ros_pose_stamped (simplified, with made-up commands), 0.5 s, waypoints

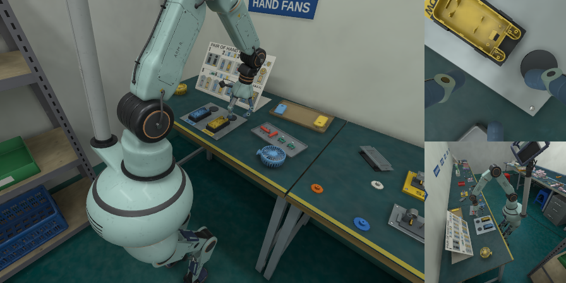R 401 13 76, -13 13 -98, 99 9 -12, 66, tips 0 -41 146, 36 20 147, -35 21 146. Base. Camera -263 -483 572, 56 54 -63, 70 -72 0
pose: {position: {x: 0.4009, y: 0.0129, z: 0.0756}, orientation: {x: -0.674, y: -0.733, z: -0.004, w: 0.095}}
gripper: {position: 0.0661}
thumb: {thumb_x: 0.0000, thumb_y: -0.0412, thumb_z: 0.1465}
index: {index_x: 0.0355, index_y: 0.0203, index_z: 0.1466}
middle: {middle_x: -0.0354, middle_y: 0.0206, middle_z: 0.1462}
base: {forward: 0.0000, left: 0.0000, turn_left: 0.000}

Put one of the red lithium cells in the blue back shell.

pose: {position: {x: 0.4369, y: -0.1091, z: 0.0768}, orientation: {x: -0.327, y: -0.931, z: 0.141, w: 0.074}}
thumb: {thumb_x: 0.0000, thumb_y: -0.0414, thumb_z: 0.1465}
index: {index_x: 0.0356, index_y: 0.0203, index_z: 0.1467}
middle: {middle_x: -0.0357, middle_y: 0.0207, middle_z: 0.1463}
base: {forward: 0.0000, left: 0.0001, turn_left: 0.000}
